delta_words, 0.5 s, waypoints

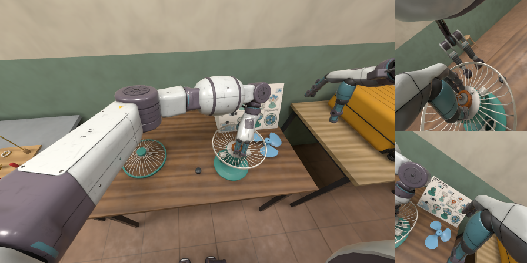R 463 346 416, 0 100 0, -7 0 100, 119, tips 21 -14 152, 30 130 154, 6 130 155. L 194 566 378, 0 100 1, 17 -1 98, 46, tips 21 -24 153, 34 -91 155, 9 -90 155. Camera 760, 0 77 64, 100 0 0

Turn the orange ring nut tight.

R right 0 tipaway 0i500500500 L left 1 down 3 away 2 ccw 42 open 12t500505500i499495499m500493500
